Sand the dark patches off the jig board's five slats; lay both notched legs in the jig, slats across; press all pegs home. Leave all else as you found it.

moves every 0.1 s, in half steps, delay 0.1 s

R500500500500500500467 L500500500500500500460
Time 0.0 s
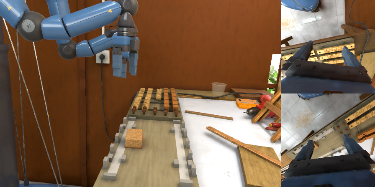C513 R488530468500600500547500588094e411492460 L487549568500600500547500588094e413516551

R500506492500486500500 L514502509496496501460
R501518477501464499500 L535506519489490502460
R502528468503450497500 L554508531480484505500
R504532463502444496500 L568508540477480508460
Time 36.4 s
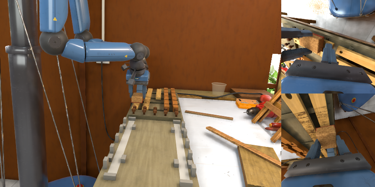C513 R500565527504591542400500509050e425504471 L502569540496589454508546588000e426503579

R489510406
R490510416
R499510484
R505510555
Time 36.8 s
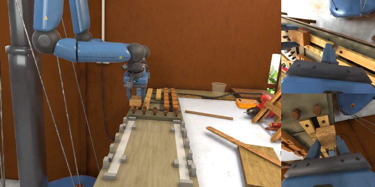C513 R498565511504590543400500509050e418503471 L502569540496589454508546588000e426503579

R509510591
R507508584
R500508514
R492508442
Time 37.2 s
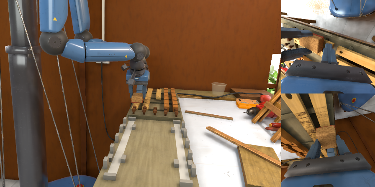C513 R500565526504591542400500509050e425504471 L502569540496589454508546588000e426503579

R489508409
R490508416
R499508484
R507508557
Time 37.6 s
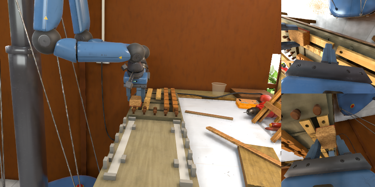C513 R498565511504590543400500509050e418503471 L502569540496589454508546588000e426503579

R509508591
R507508584
R501508516
R493508440
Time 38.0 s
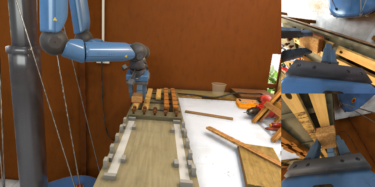C513 R500565527504591542400500509050e425504471 L502569540496589454508546588000e426503579

R489508406
R490508416
R498508486
R507508557
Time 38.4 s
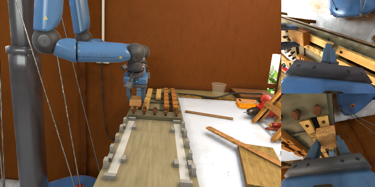C513 R498565511504590543400500509050e418503471 L502569540496589454508546588000e426503579

R509508591
R507508584
R501508516
R493508440
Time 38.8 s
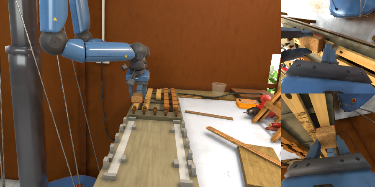C513 R500565526504591542400500509050e425504471 L502569540496589454508546588000e426503579

R489508406
R489508409
R493508446
R498508480
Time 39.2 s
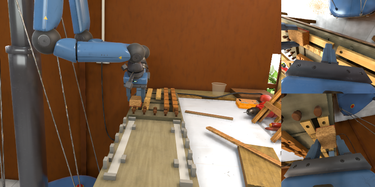C513 R498565509504590543400500509050e418503471 L502569540496589454508546588000e426503579

hold
hold
R508494500 L508492500
R520480506 L521482499
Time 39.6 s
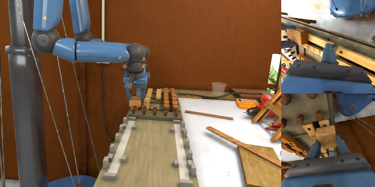C513 R498565508504590542400500509050e418503471 L502569540496589454507546588000e426503579

R542482515 L540486498
R555496520 L551498499
R545502515 L542502498
R527502508 L524502499
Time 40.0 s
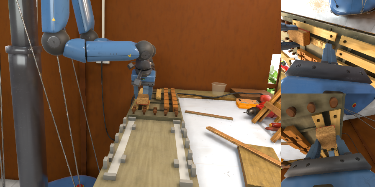C513 R508563511504591542400500509050e426504472 L511567540496589454508546588000e433502578

R511500503 L508500500
hold
hold
hold
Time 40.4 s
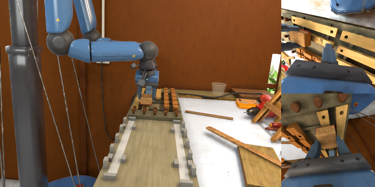C513 R510563512504591542400500509050e429504473 L513567540496589454508546589000e437502578

R500508500 L500506500
R499516499 L500512500500502500500
R499516499 L500514500
R498512504 L500510500
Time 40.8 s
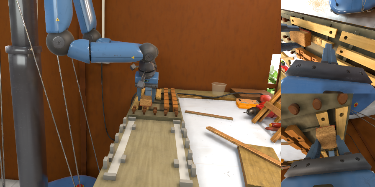C513 R510565512504591542400500509050e429504473 L512568540496589454508546588000e437502578

R501510521 L500506500
R504510545
R508510570
R508510575
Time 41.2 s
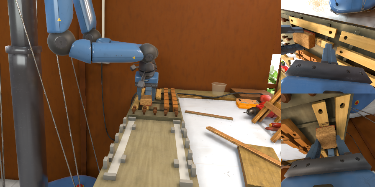C513 R510565519504591542400500509050e431504473 L513569540496589454509546588000e438501577

R500510514
R493510443
R489510409
R490510416
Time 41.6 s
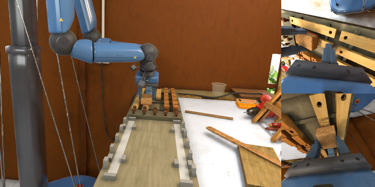C513 R510565517504590542400500509050e432504474 L513569540496589454508546588000e438502577

R498510483
R504510557
R509510591
R507510584
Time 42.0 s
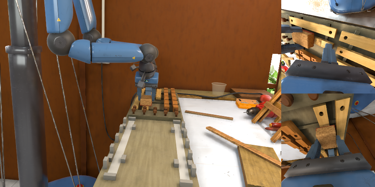C513 R510565518504590542400500509050e430504473 L513569540496589454508546589000e438502577

R499510517
R493510443
R490510408
R490510416
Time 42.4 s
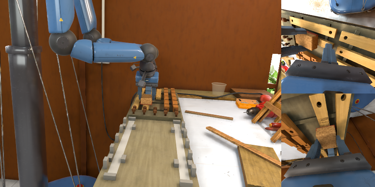C513 R510565517504590542400500509050e432504473 L513569540496589454508546588000e438502577

R496510484
R504508557
R509508591
R509508585
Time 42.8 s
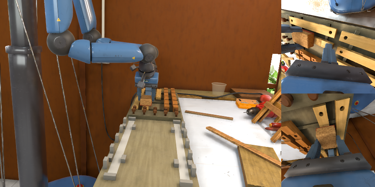C513 R510565518504590542400500509050e430504473 L513569540496589454508546589000e438502577

R501510518
R493508443
R490508408500502500500
R491508415
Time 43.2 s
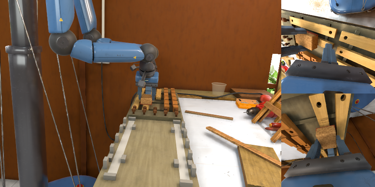C513 R510565517504590542400500509050e432504473 L513569540496589454508546588000e438502577

R498508483
R505508558
R510508592
R507508584
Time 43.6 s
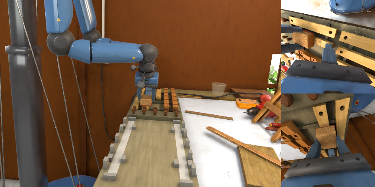C513 R510565518504590542400500510050e430504473 L513569540496589454508546588000e438502577

R499508517
R493508443
R490508408
R490508416
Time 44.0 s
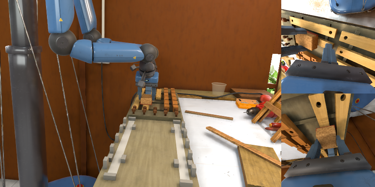C513 R510565517505590543400500510050e431504473 L513569540496589454508546588000e438502577

R499508484
R505508558
R509508591
R507508584
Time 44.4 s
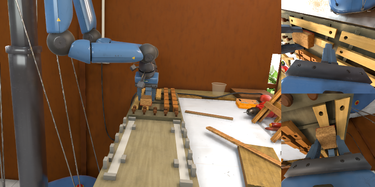C513 R510565518504590542400500510050e430504473 L513569540496589454508546588000e438502577

R501508518
R493508443
R490508408
R490508411
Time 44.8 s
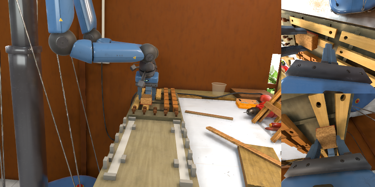C513 R510565517505590543400500510050e431504473 L513569540496589454508546588000e438502577

R495508445
R498508480
hold
hold
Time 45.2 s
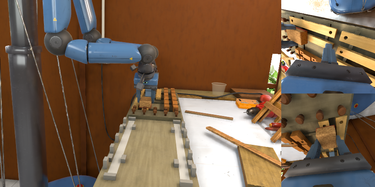C513 R509565508504590543400500510050e428504473 L513569540496589454508546588000e438502577

R500482494 L498478504
R499460487 L495454510503500500540
R501458469500508500500 L488452531507500499540
R499474446500518500500 L479464553510500499540
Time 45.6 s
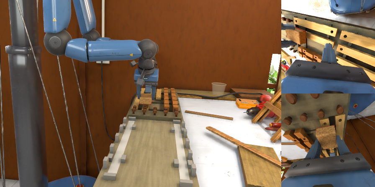C513 R509560505505591542401500511050e427504473 L512563541496589455508545589000e436502578

R497488421500528500500 L470478570513500499540
R497496398500534500500 L468488580516500499540
R499500385499536501500 L468492583516500499540
R501502384497536500500 L469492581516500499540
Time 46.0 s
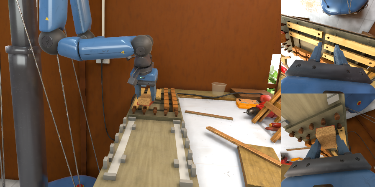C513 R509557486514590541405500532050e422503474 L505558558497593465509535593046e428503580

R502502383497536500500 L469492581517500501540
R501500381499536501500 L469490584518500499500
R499500380500536500500 L468490585517500498500
R499500380499538499500 L468490583516500499500
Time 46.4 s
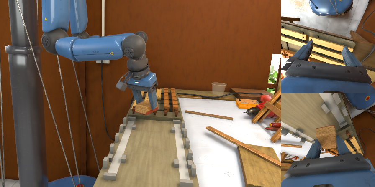C513 R509557460524590535418500557050e424504477 L499555576498597476509524597093e421504581

R499500380497538500500 L468490583517500501500
R499500380499536501500 L468492583518500499500
R499500380499538501500 L469492584517500498500
R498500378499538501500 L469490581516500499500
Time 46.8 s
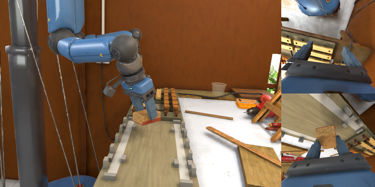C513 R509557433533590527437500578050e431504474 L491553594500599488509512599093e416504580

R498500378500536500500 L471490574514500500500
R498500378500536500500 L475492564514500500500
R498500378499538501500 L483496546511500500500
R498500378497538500500 L491498525
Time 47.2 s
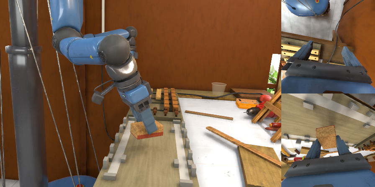C513 R508557407539590517461499592050e438503464 L485551609500600498508502600093e413504579

R498500378497538500500 L497498511
R498498378499538501500
R498498381500536500500 L500500500
R498500387500534500500
